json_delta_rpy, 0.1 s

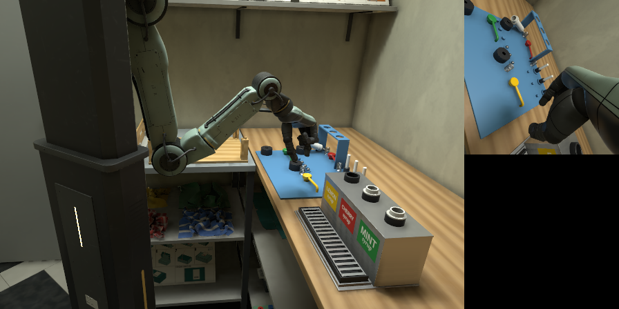R 393 -339 159, -7 -29 -95, 94 -35 3, 26, tips 19 24 148, 20 85 150, 8 52 88, -13 49 79. Base. Camera -560 -613 533, 81 45 -37, 49 -87 3

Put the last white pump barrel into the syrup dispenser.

{"arm": {"position": {"x": 22.0, "y": 7.3, "z": -1.0}, "rotation": {"roll": -1.6, "pitch": 0.6, "yaw": 3.4}, "grip": 0.23}}
